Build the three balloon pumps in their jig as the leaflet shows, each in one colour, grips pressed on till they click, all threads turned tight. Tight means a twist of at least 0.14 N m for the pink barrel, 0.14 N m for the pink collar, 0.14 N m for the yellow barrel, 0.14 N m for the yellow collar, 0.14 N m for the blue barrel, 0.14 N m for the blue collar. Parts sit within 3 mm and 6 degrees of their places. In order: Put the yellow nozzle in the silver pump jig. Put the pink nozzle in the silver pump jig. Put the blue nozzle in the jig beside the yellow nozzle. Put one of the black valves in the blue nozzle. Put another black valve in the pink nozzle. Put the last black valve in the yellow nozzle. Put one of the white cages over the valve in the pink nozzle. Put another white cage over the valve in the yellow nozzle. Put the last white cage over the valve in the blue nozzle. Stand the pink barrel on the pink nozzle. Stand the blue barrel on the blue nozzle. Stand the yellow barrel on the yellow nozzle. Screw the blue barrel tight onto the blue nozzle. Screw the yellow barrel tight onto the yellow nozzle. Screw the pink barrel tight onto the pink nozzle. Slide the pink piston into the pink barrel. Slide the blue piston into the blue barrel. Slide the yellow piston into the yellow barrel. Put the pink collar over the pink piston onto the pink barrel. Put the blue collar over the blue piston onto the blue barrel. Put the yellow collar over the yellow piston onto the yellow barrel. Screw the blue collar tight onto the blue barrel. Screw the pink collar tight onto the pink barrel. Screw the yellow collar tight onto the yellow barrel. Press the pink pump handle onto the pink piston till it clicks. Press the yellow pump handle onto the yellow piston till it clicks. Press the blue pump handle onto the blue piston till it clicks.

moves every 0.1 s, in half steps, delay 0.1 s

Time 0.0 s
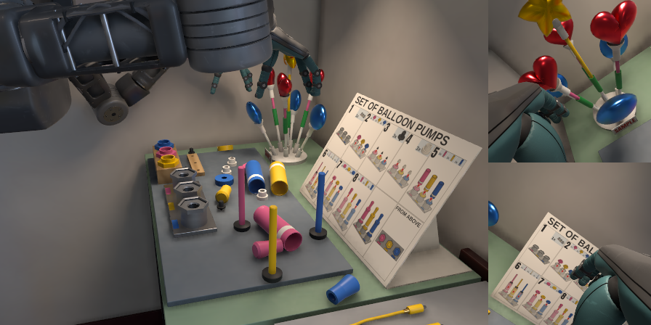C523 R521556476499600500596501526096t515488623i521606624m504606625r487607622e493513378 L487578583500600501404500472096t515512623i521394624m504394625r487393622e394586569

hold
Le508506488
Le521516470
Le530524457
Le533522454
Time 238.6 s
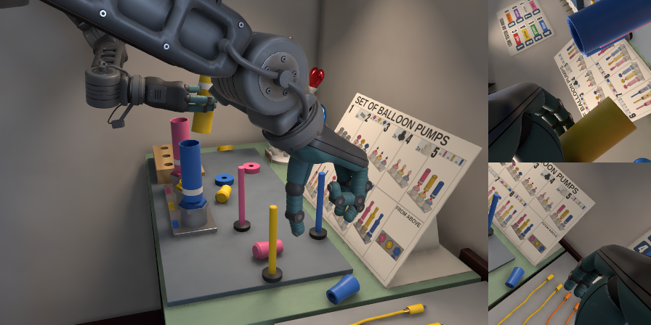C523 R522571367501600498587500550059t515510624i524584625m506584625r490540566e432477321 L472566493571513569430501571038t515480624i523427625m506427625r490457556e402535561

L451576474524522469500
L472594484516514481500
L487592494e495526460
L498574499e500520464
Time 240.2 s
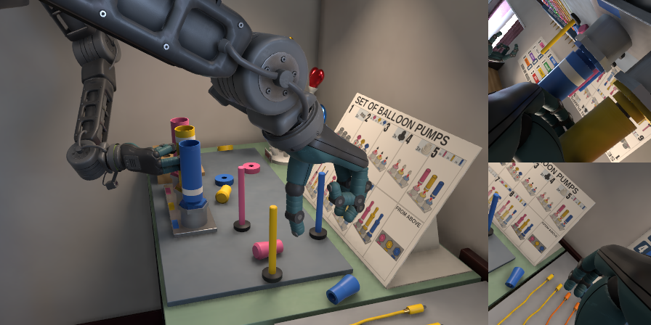C523 R522571367501600498587500550059t515510624i524584625m506584625r490540566e432477321 L462595487582487556443497582038t515480624i523427625m506427625r490457556e398543549

L500508500
hold
hold
hold
L500478500
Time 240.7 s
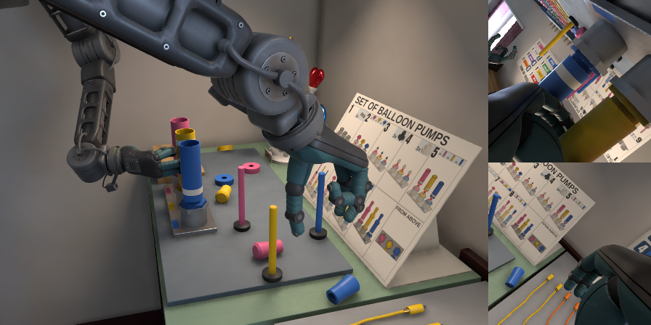C523 R522571367501600498587500550059t515510624i524584625m506584625r490540566e432477321 L462596486582487556443497582038t515480624i523427625m506427625r490457556e398543548

L501454498
L502424501e509478536
L500402500e510472543
L501380498500498500500e510468547
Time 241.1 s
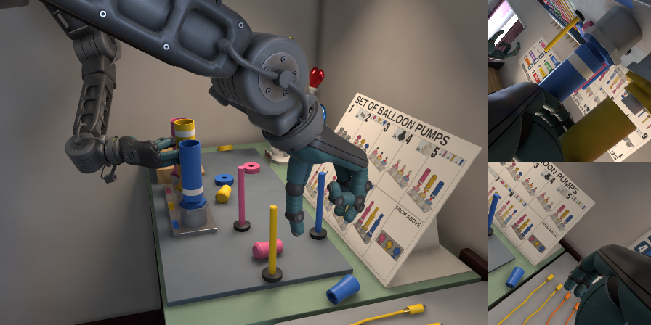C523 R522571367501600498587500550059t515510624i524584625m506584625r490540566e432477321 L462588486582488556443497582038t515480624i523427625m506427625r490457556e399541553

L501370494496498503500e510470543
L505372471486500515500e515478525
L509388449473502529500e521492499
L516424426461502539500e524508469
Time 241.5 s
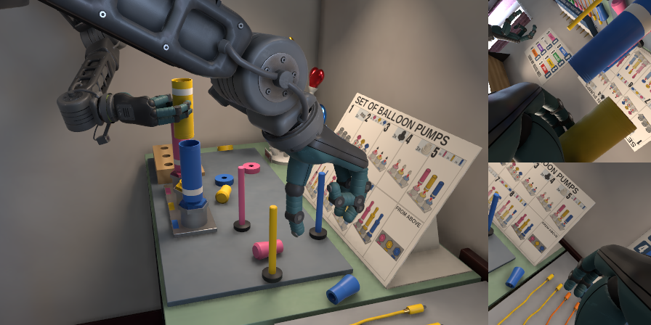C523 R522571367501600498587500550059t515510624i524584625m506584625r490540566e432477321 L462563484582494557443497582038t515480624i523427625m506427625r490457556e401535561

L519462416457502543500e523520449
L519484411453504546500e520522441
L519490411450504547500e519520443
L520490414449504546500e518518444
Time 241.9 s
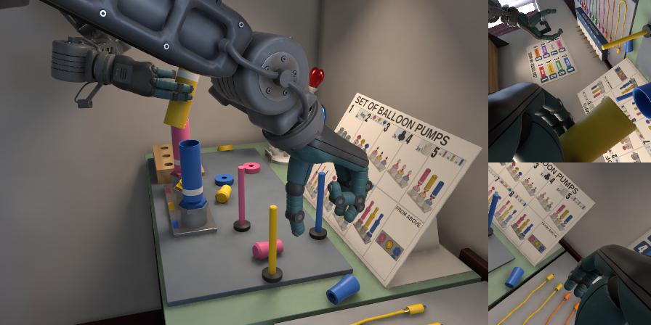C523 R522571367501600498587500550059t515510624i524584625m506584625r490540566e432477321 L466554465577539550444506583038t515480624i523427625m506427625r490457556e407539549

L521492415447504545500e515516447
L522494417446504543500e511512450
L522494417446506543500
L522498417444506542500
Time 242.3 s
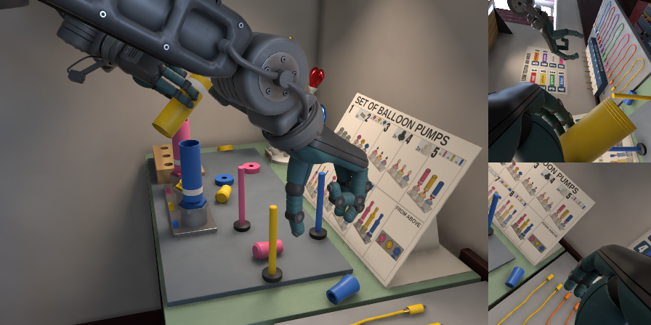C523 R522571367501600498587500550059t515510624i524584625m506584625r490540566e432477321 L470554447560576526441519579038t515480624i523427625m506427625r490457556e409542538

L523508420445506540500
L520544427449504535500
L518584440457504528500
L510620465472502516500
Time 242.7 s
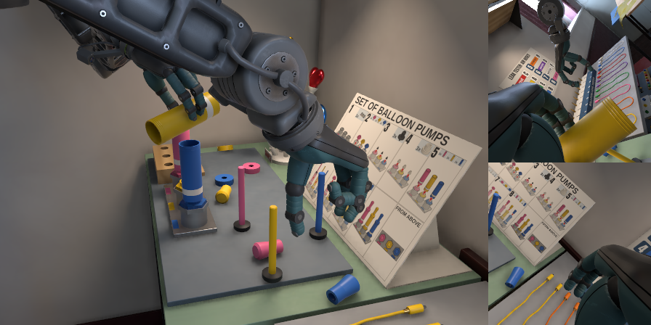C523 R522571367501600498587500550059t515510624i524584625m506584625r490540566e432477321 L473560430537593494437530572038t515480624i523427625m506427625r490457556e407545531

L504636487488500507500
L499644497497500501500e464516496
L497642501
L499636502
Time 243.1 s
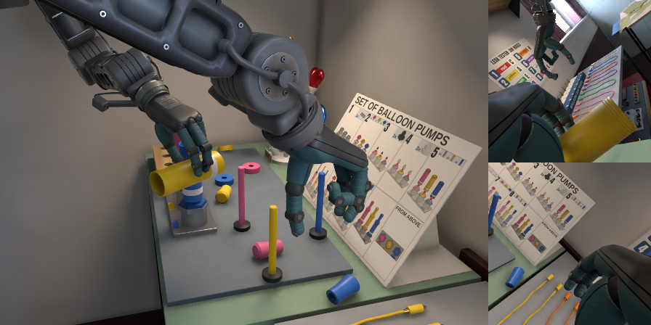C523 R522571367501600498587500550059t515510624i524584625m506584625r490540566e432477321 L474587426532594485436533569038t515480624i523427625m506427625r490457556e400548529

L499626502
L500606500
L499588502
L499568502
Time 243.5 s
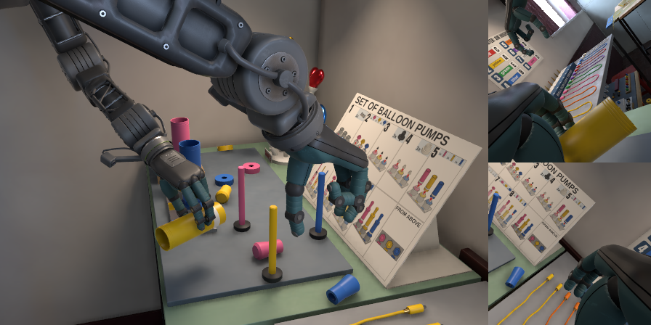C523 R522571367501600498587500550059t515510624i524584625m506584625r490540566e432477321 L474609427532594485436533569038t515480624i523427625m506427625r490457556e395550524

L499550502
L500526500
hold
hold
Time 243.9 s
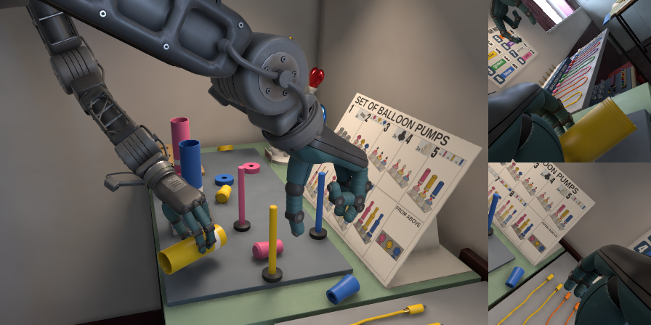C523 R522571367501600498587500550059t515510624i524584625m506584625r490540566e432477321 L473620427532593485436533569038t515480624i523427625m506427625r490457556e393551519

hold
hold
hold
L501506498500496500500
L501514498503492499500
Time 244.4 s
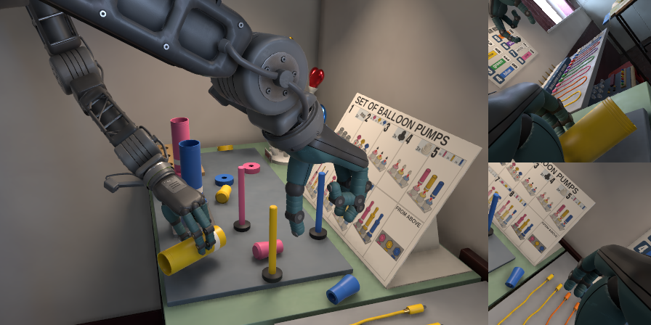C523 R522571367501600498587500550059t515510624i524584625m506584625r490540566e432477321 L474620427533593486435533569038t515480624i523427625m506427625r490457556e392552519

L500522496503490499500
L498524499
L498520499500496500500e494502484
L501514503e503500495
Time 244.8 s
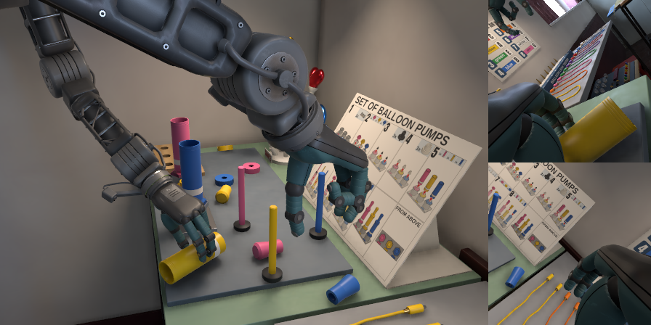C523 R522571367501600498587500550059t515510624i524584625m506584625r490540566e432477321 L473624427533594488432532566038t515480624i523427625m506427625r490457556e389552513

L500508500e504500497
hold
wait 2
Lt501482496i499510498m500509498
Lt501500500i500501500m500501500
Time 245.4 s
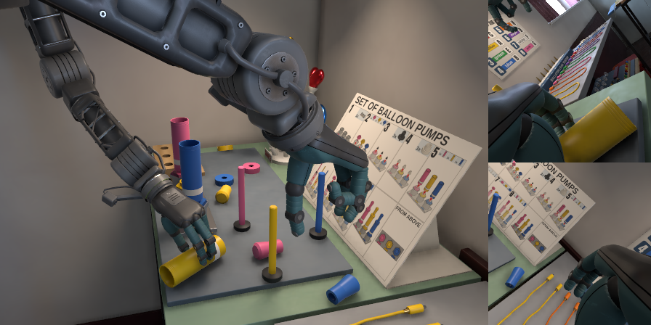C523 R522571367501600498587500550059t515510624i524584625m506584625r490540566e432477321 L473625427533594489432532566038t515480624i523427625m506427625r490457556e389552513

Lt500502500i500498500m500498500
Lt500503500i500496500m500496500
Lt500510500i500489500m500489500r500501502
Li500490500m500490500r500501505
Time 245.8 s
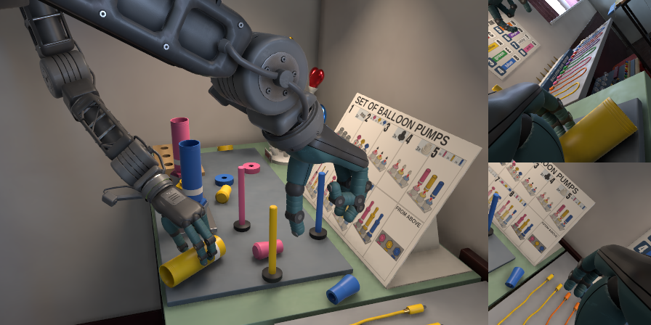C523 R522571367501600498587500550059t515510624i524584625m506584625r490540566e432477321 L473625427533594489432532566044t515483624i523424625m506424625r490457556e389552513

Lt500506500i500495500m500495500r500501505
Lt500501500r500501506
L500488500t500499500r500501505
L503466499r500501504
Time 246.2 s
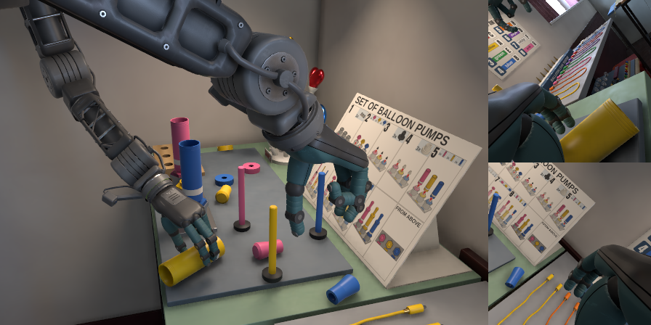C523 R522571367501600498587500550059t515510624i524584625m506584625r490540566e432477321 L473625427533594489432532566061t515491624i523416625m506416625r490459562e389552513

L507442504505500503500t500499500
L512428508509500509500
L514424511514502513500
L515430514515502514500e559478533
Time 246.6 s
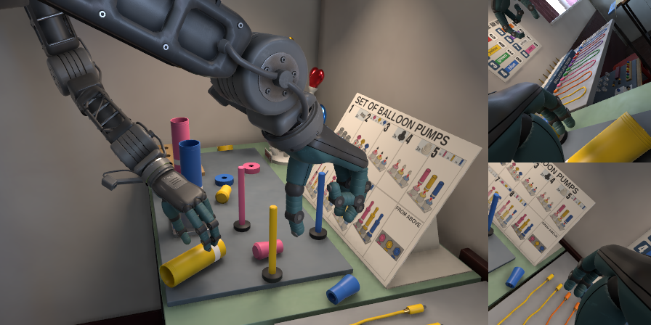C523 R522571367501600498587500550059t515510624i524584625m506584625r490540566e432477321 L474615428531595491431529566059t515490624i523416625m506416625r490460566e393551519

L512452512514502511500
L509484509509502509500
L504506502
L502508501503500504500
